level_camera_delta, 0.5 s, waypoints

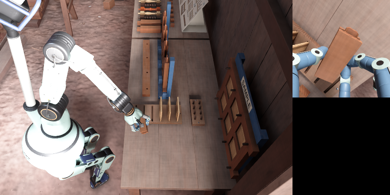R -26 1195 688, 37 93 2, -92 37 -11, 24, tips 0 -32 145, 7 12 140, -6 12 141. Base. Camera 1289, 0 81 59, 100 0 0

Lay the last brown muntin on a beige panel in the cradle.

R527473620502501473486t500532485i498476491m500475492 B500500500
